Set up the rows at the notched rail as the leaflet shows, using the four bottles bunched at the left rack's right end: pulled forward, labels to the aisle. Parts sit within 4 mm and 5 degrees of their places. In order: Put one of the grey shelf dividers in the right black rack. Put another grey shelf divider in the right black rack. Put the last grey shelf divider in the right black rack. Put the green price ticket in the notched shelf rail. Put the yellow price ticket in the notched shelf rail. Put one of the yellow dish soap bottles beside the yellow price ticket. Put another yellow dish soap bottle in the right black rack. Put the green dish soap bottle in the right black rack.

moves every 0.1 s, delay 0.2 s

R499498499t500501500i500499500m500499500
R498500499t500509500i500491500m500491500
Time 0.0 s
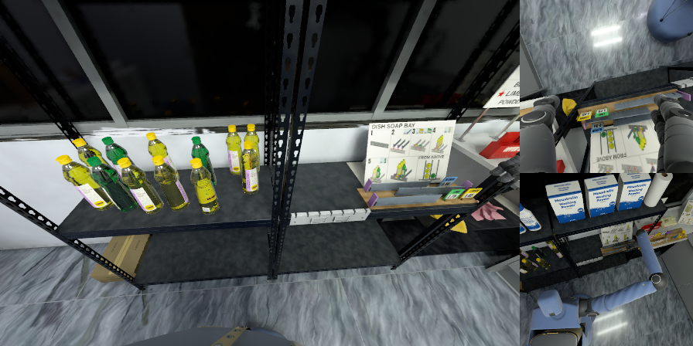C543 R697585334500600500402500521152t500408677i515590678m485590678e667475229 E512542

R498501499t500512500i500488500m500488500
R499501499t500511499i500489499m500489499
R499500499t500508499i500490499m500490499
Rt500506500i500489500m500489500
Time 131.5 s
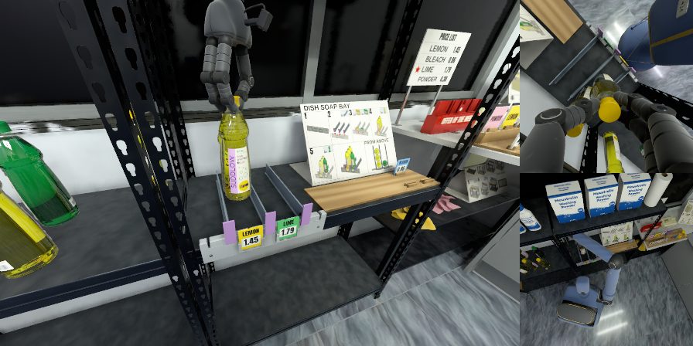C529 R482513350498600492452492413019t500479676i515520677m485522677e561433271 E514529

hold
R498500501500501500500
R497502503500502500500
R497503504500503500500
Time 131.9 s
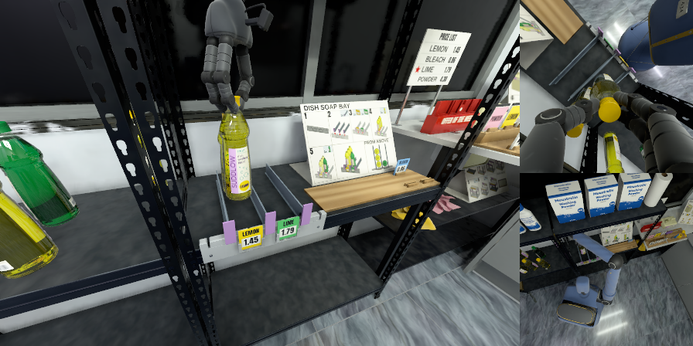C529 R482513350498600492452492413019t500479676i515520677m485522677e561433271 E514529

R497502504
R498502504500502500500
R498503504500503500500
R498507502
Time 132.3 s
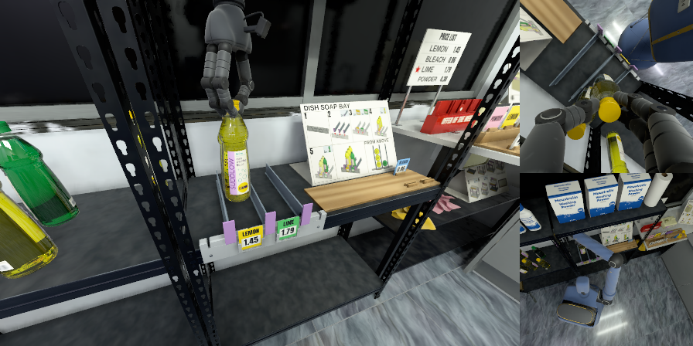C529 R481516353498600492449492415019t500479676i515520677m485522677e562435275 E514529

R499511500
R499512499e510506510
R499510499e509506508
R498506498e506505506
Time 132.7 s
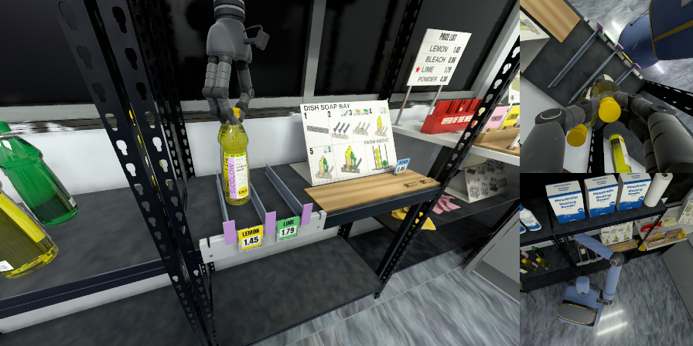C529 R481521353498600492447492416019t500479676i515520677m485522677e565437279 E514529

R499503499e503504505
R499500499e501502503
Re500500501
hold
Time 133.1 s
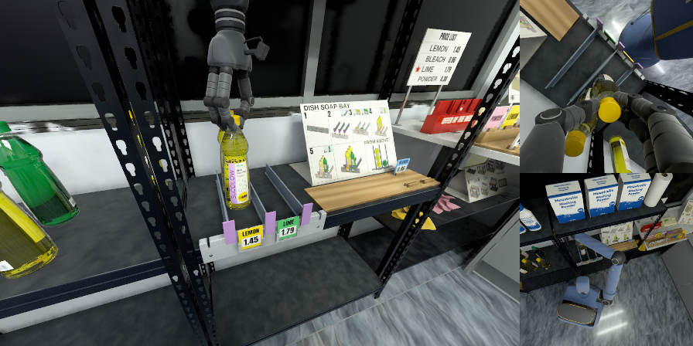C529 R481524353498600492447492416019t500479676i515520677m485522677e567439281 E514529

hold
R499501499t500514494i500488495m500485494
Rt500505498i500496498m500495498
Rt500499500i500501500m500501500
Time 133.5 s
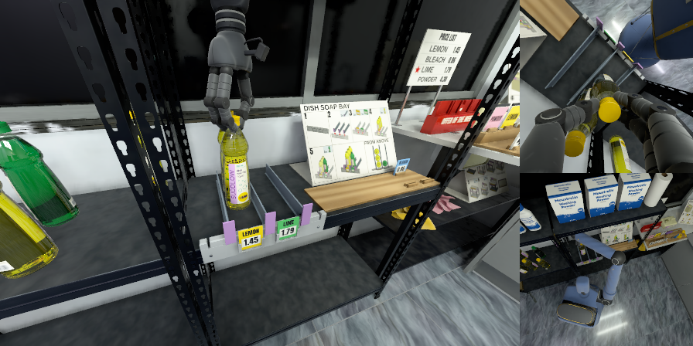C529 R481524353497600492447492416019t500479676i515520677m485522677e567439282 E514529

Rt500498500i500502500m500502500
Rt500497500i500503500m500503500
Rt500496500i500504500m500504500
Rt500486500i500513500m500513500
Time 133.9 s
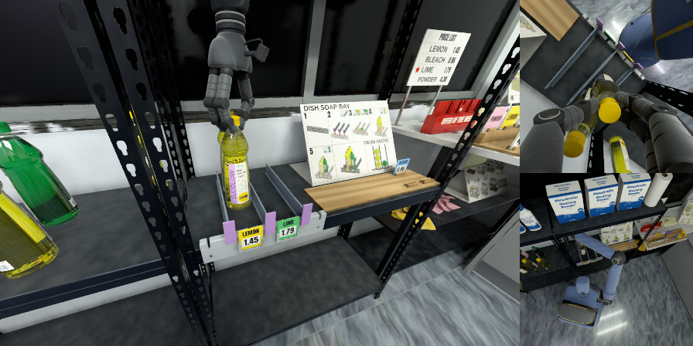C529 R481525353498600492447492416025t500476676i515523677m485524678e567439282 E514529

Rm500514500
Rt500491500m500507500
Ri500503500
R498497499i500501501
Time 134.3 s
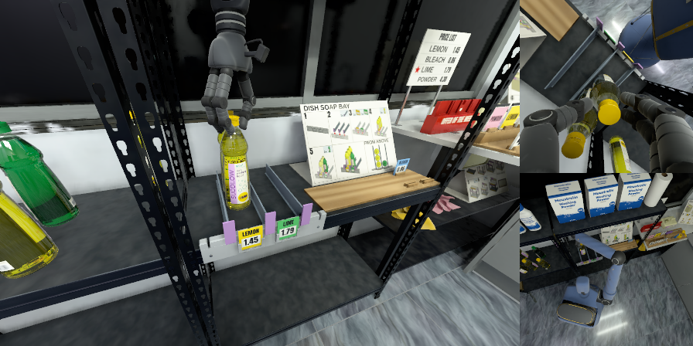C529 R481525353498600492447492416050t500463676i515534677m485537678e567439282 E514529

R499489499
R500480499
R500474498
R501474496e486489479
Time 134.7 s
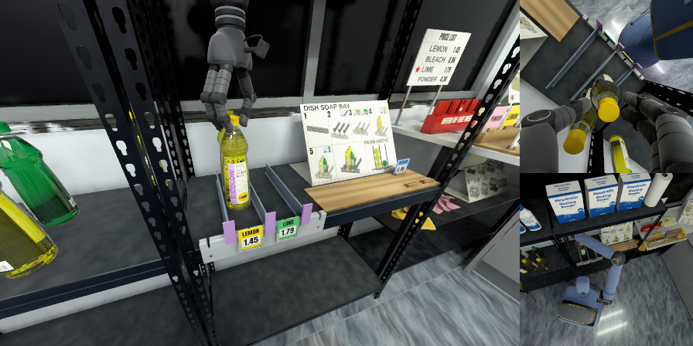C529 R481521353498600492447492416050t500463676i515536678m485536678e565437279 E514529

R506481489e497488475
R513490479e513489474
R521496467e532493476
R526498457e544497477
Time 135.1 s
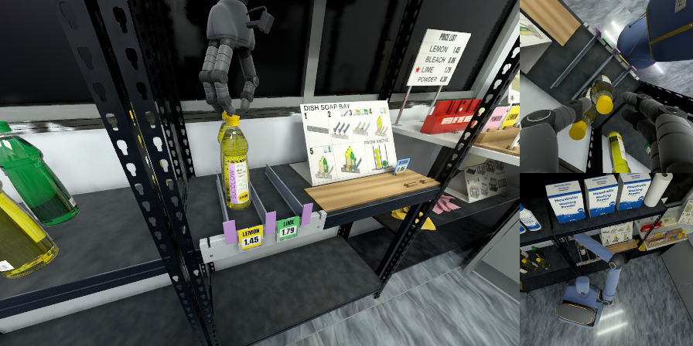C529 R484513349498600493447492416050t500463676i515535678m485536678e565432269 E514529

R529497451e550499475
R529496448e549499472
R528491447e544499468
R526486446e538499463
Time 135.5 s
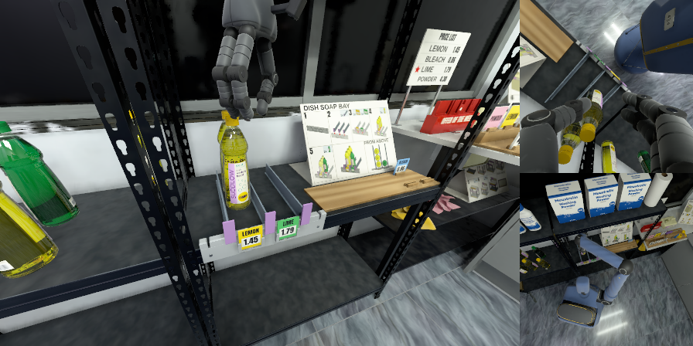C529 R496512329497600493447493416050t500463676i515535678m485536678e585431258 E514529

R524483446e532499458
R523481447e527499456
R521481451e523499457
R518483456e518499460
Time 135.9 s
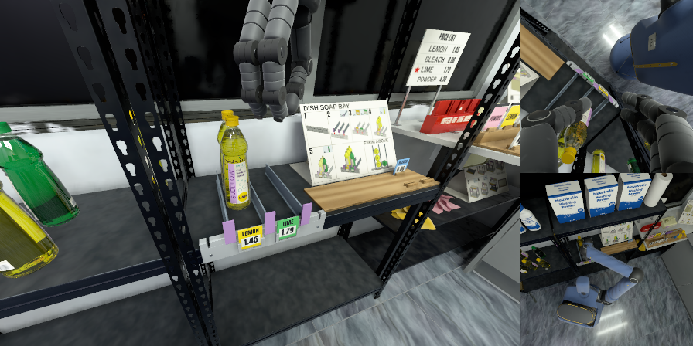C529 R506507310497600494447493415050t500463676i515535678m485536678e597431246 E514529

R513488467e511499468
R508491478
R503495489
hold
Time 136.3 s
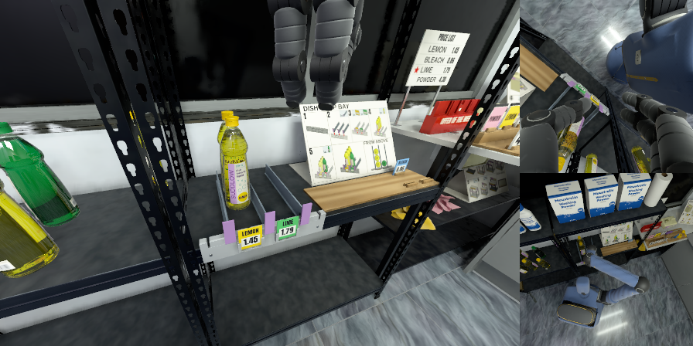C529 R514501293497600493447493416050t500463676i515535678m485536678e606431228 E514529

hold
hold
hold
B498504501
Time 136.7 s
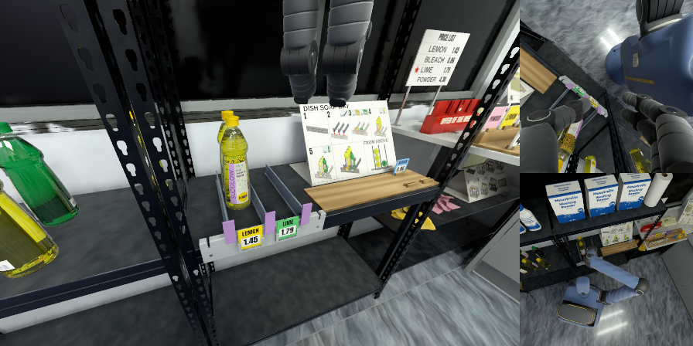C529 R514501292498600493447492416050t500463676i515535678m485536678e606430227 E514529

B494511502
B490519504
B486528506
B482535508
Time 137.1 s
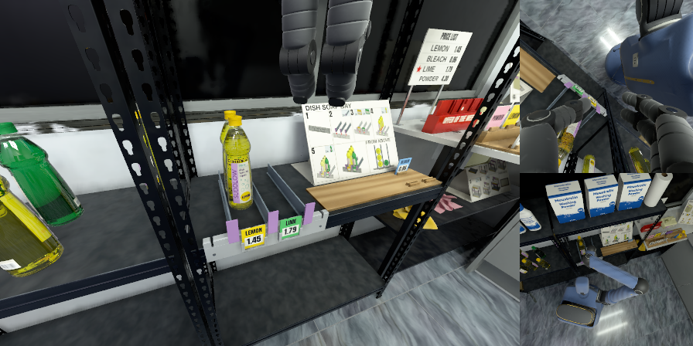C529 R514501292497600492447492416050t500463676i515535678m485536678e606430227 E514529

B479542509
B476548510
B473554511
B470558512
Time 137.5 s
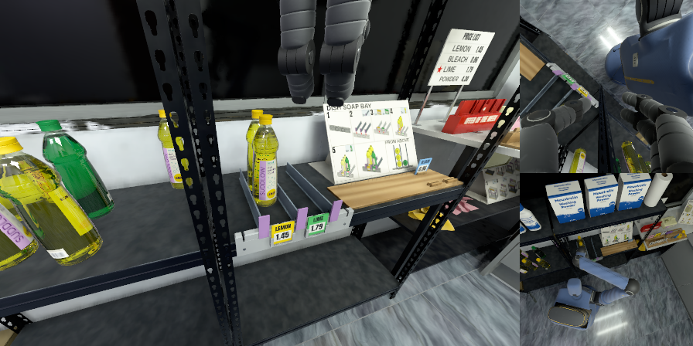C529 R514501292498600492447492416050t500463676i515535678m485536678e605430227 E514529

B468561512
B468562513
B467563513
B467563513
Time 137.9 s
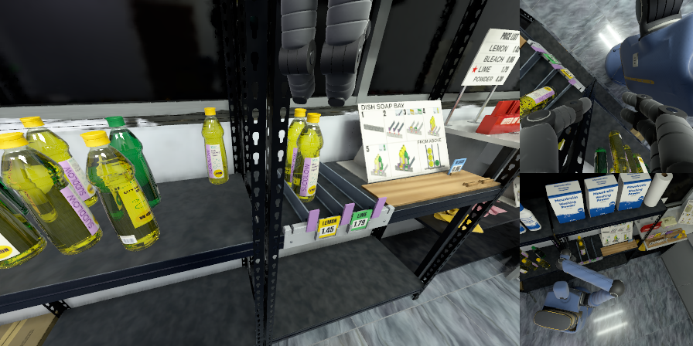C529 R514501292498600493447492416050t500463676i515535678m485536678e605430227 E514529

B468562513
B470559513
B472556512
B474551510
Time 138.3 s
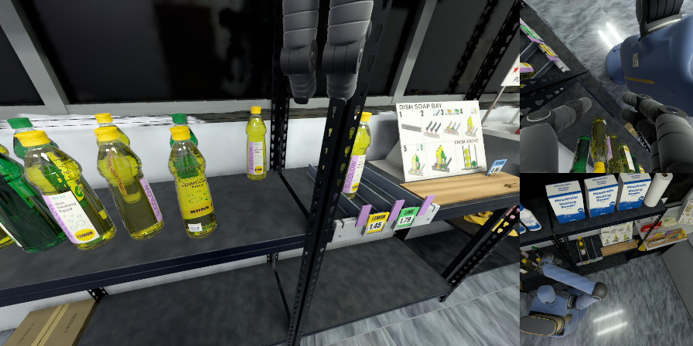C529 R514501292498600493447493416050t500463676i515535678m485536678e606430227 E514529

B477545509
B480538508
B484531507
B488523505
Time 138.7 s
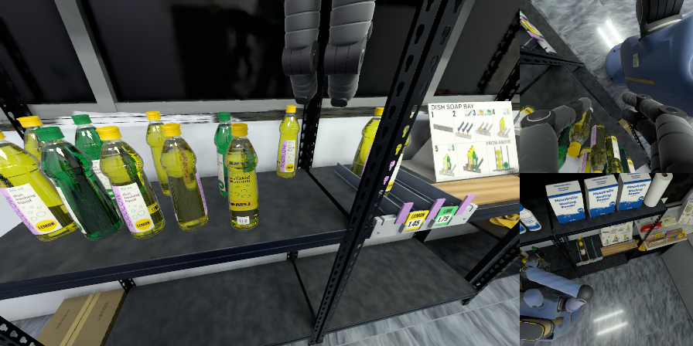C529 R514501292498600493447493416050t500463676i515535678m485536678e606430226 E514529

B492515503
B496507501
hold
hold
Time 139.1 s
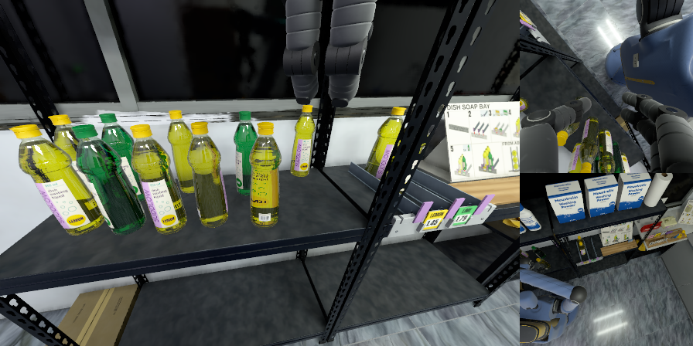C529 R515501292498600492447493416050t500463676i515535678m485536678e606430227 E514529

hold
hold
R500502508500505499500
R504506520501512499500
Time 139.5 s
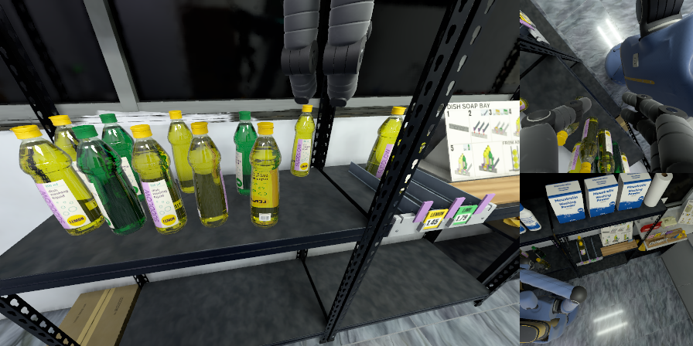C529 R514501292498600492447492416050t500463676i515535678m485536678e605430227 E514529

R507511534502519499500
R510514543502524499500e503506526
R511516549502528498500e494501518
R511516552503529498500e492501521
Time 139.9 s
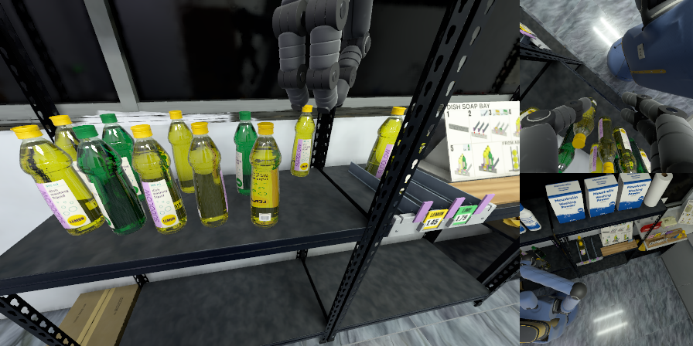C529 R517505305498600494427494432050t500463676i515535678m485536678e605432236 E514529

R511514554503526498500e492503528
R512511556503521498500
R512507556502515498500e485502528
R510504555502510499500e475496518
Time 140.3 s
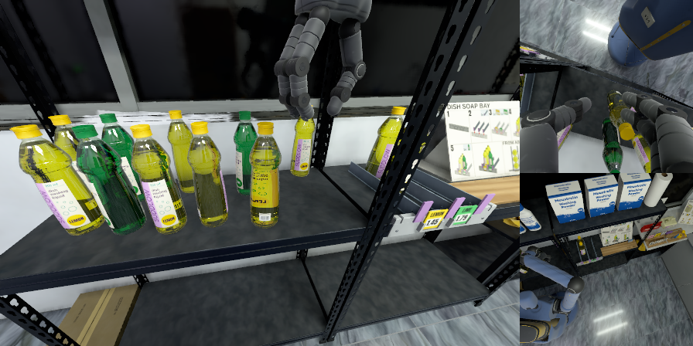C529 R523511328499600497407498463050t500463676i515535678m485536678e601432247 E514529

R509501555502506499500e470495516
R509499554502503499500e471499522
R510499555502502499500e473503528
R510499555502502499500e473505530
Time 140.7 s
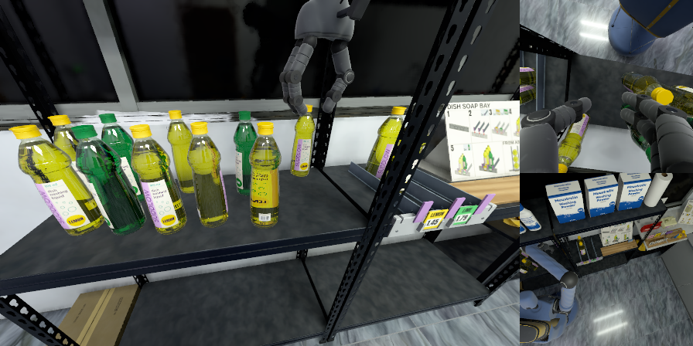C529 R528513352499600497404499473050t500463676i515535678m485536678e588431256 E514529

R509498555502502499500e471506531
R509499555502502499500e469508533
R509499555502502499500e466510534
R509499554502503499500
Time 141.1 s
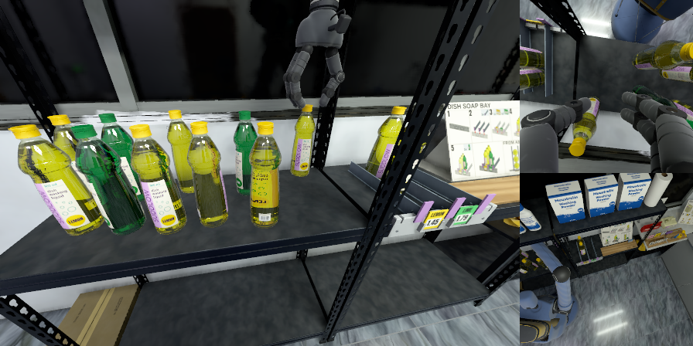C529 R532513375499600498403499476050t500463676i515535678m485536678e575434269 E514529

R509498551
R508499546501502499500
R505498535
R502498524
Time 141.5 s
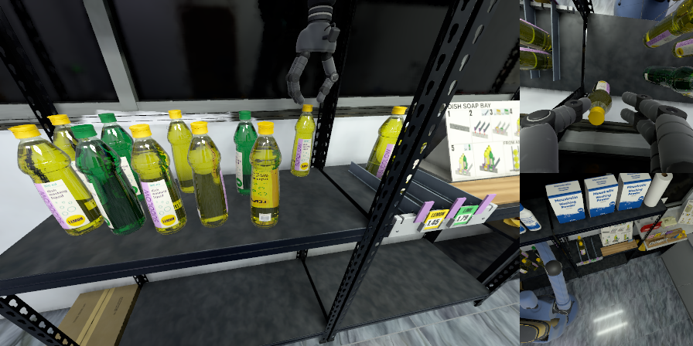C529 R537513397499600498402499480050t500463676i515535678m485536678e559439284 E514529

R501497511502500499500
hold
R499498499
hold
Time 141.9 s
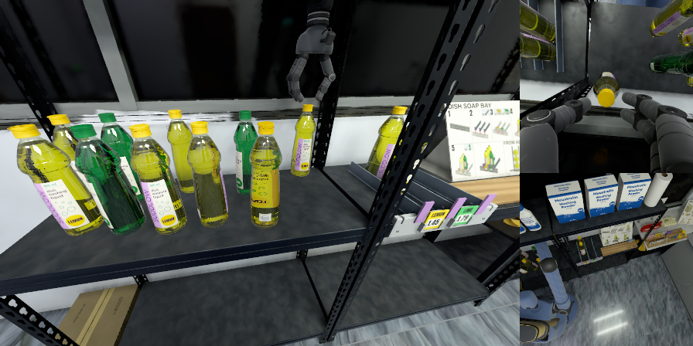C529 R538513403500600499402500481050t500463676i515535678m485536678e554442288 E514529

hold
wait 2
R498499499
hold
hold
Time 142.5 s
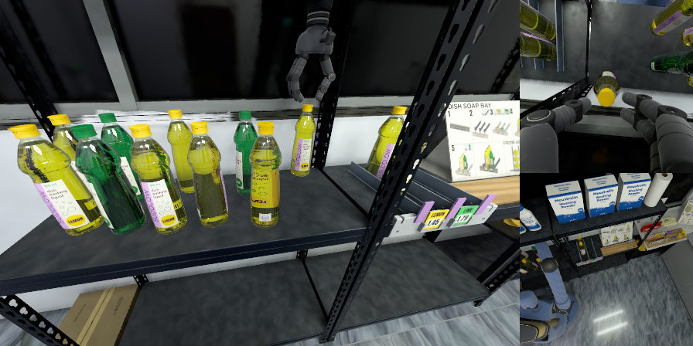C529 R538513404500600500402500481050t500463676i515535678m485536678e554442288 E514529

hold
R499505498
R500512497500501500500
R500517497
R500518498
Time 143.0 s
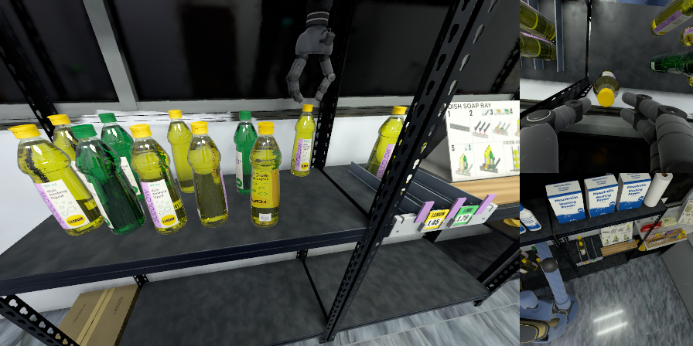C529 R538515403500600500402500481050t500463676i515535678m485536678e557442289 E514529

R498516499
R498514499
R498507499
R499501499
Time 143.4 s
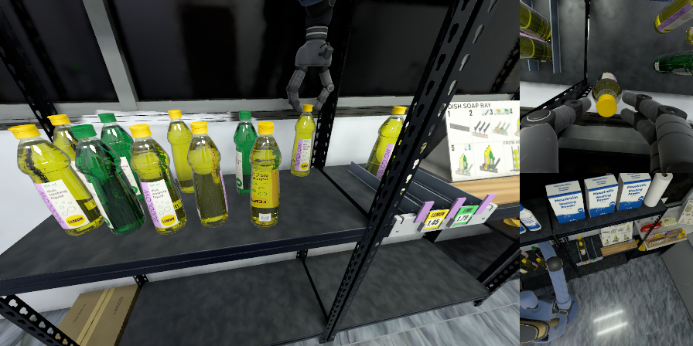C529 R538522403500600500402500481050t500463676i515535678m485536678e564444290 E514529

hold
hold
Rt500503501i500495500m500496501
Rt500511501i500488500m500489501
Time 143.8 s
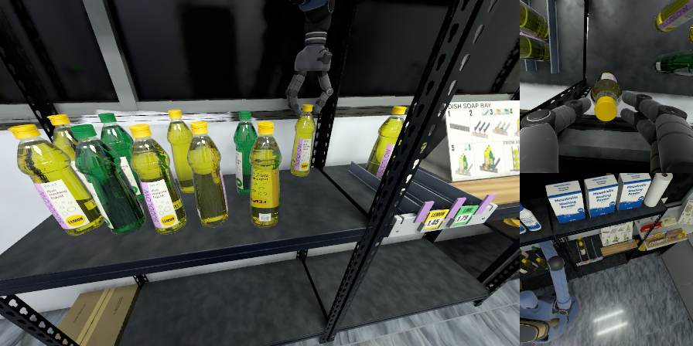C529 R538524403500600500402500481050t500463676i515535678m485536678e565444291 E514529

Rt500511500i500488500m500488500
Rt500513500i500487500m500487500
Rt500509500i500492500m500491500
Rt500505498i500497498m500497498
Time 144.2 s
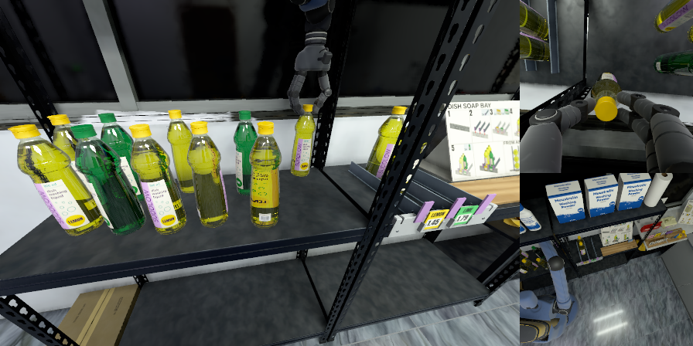C529 R538524403500600500402500481030t500473677i515525678m485526678e565444291 E514529

Rt500513494i500492496m500492496
Rt500521490i500485493m500485493
Rt500521490m500484494
R499494499500500501500t500522491i500483494m500483494
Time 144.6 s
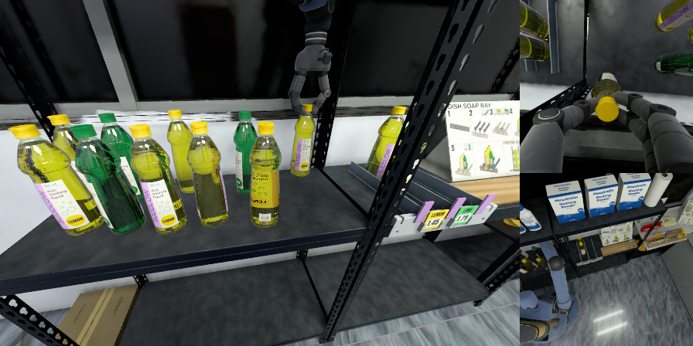C529 R538524403500600500402500481022t500477676i515521677m485522677e565444291 E514529

R499491498
R499487496500499501500m500482494
R498484492500499501500
R497483485500498501500
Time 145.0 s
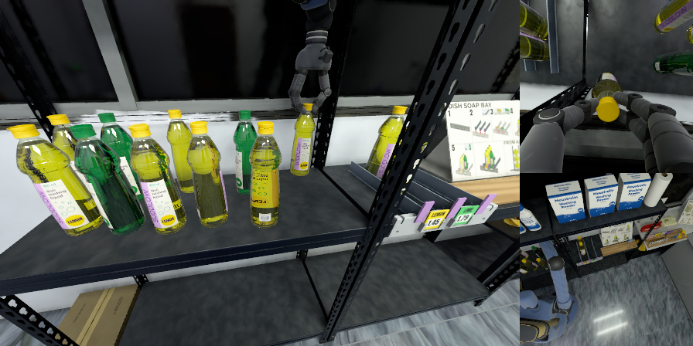C529 R538522402499600499402499481021t500478676i515521678m485522678e565444290 E514529

R497482478500496501500
R497484470500495501500
R496488463499494501500
R496493457499493501500e526489472
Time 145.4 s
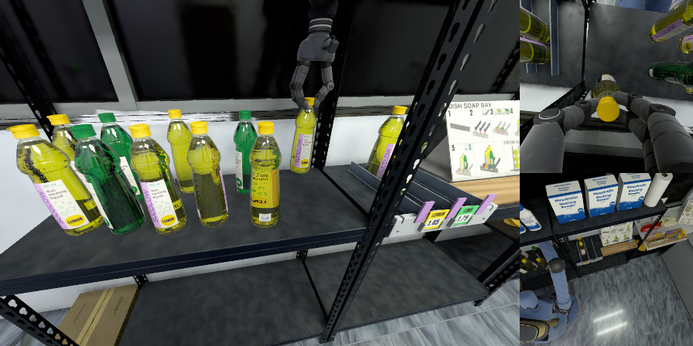C529 R537517394498600500403498476021t500478676i515520678m485522678e569439282 E514529

R495495453499492501500e529489469
R495495451499492501500e529491469
R494495450499492500500e527493469
R494495450499492500500e526494469
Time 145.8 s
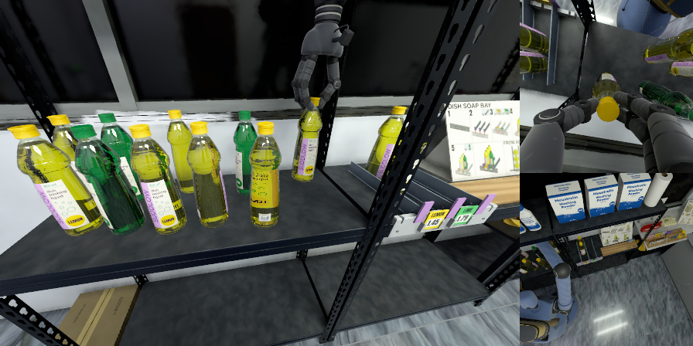C529 R535516375497600499406497465021t500478676i515520678m485522678e582435269 E514529

R494495450499492500500e525495469
R494495450499491501500e524496469
R494495450499491501500e522497469
R494494450499490500500e520497469
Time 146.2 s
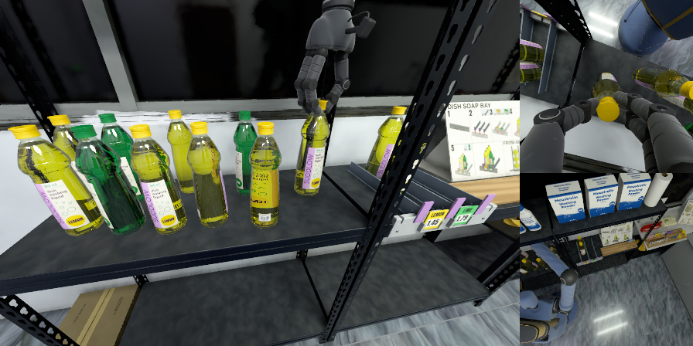C529 R534516354497600499411497454021t500478676i515520678m485522678e594432255 E514529

R494493451499487500500e519499471
R494492454499484501500e522503479
R495492458499481501500e519503482
R496491462499477500500e511499478
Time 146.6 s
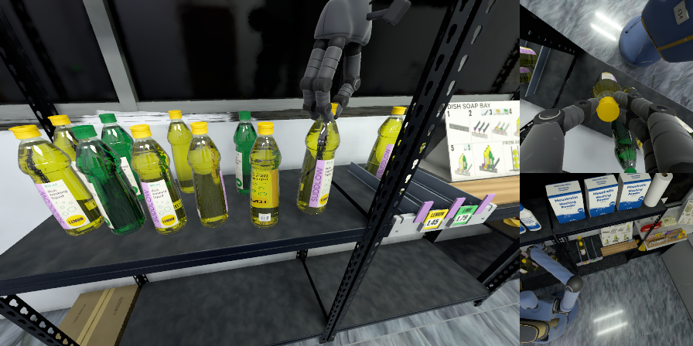C529 R532514334497600499421497438021t500478676i515520678m485522678e603432243 E514529

R495490464499474500500e503496473
R494488466499471500500e505498479
R496488468499469500500e508501485
R497490469499469500500e506500480
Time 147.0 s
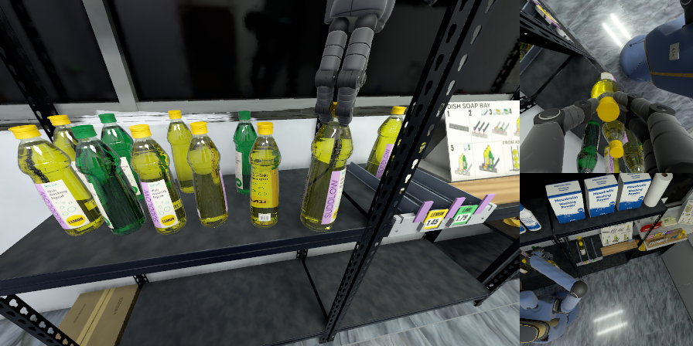C529 R530512318498600498449498414021t500478676i515520678m485522678e607432233 E514529

R497491467499469500500e505500478
R497491464499469500500e510502483
R497492464499470500500e515505489
R498494466499473500500e515506492
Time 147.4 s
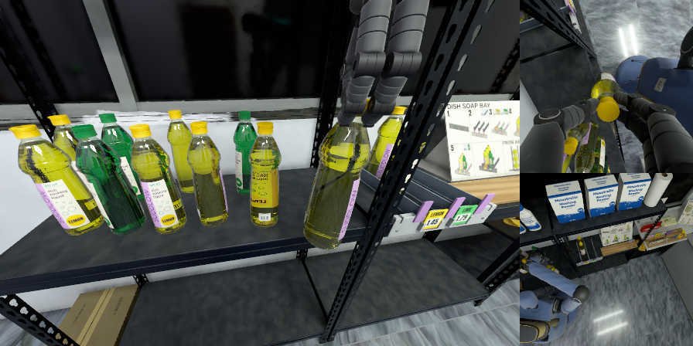C529 R530509304499600497493497400021t500478676i515520678m485522678e611433225 E514529

R498495469499476500500e513506492
R497496474499481500500e510505493
R497496479499485500500e508504495
R498496486499490500500
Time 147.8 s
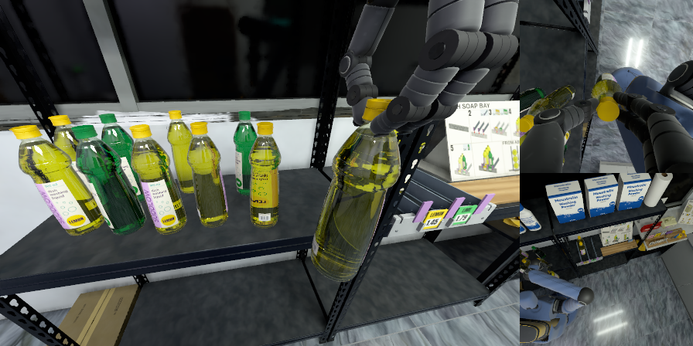C529 R529508291500600498528498404021t500478676i515520678m485522678e617436222 E514529

R499496492499494500500m500481492
R499496496
hold
hold
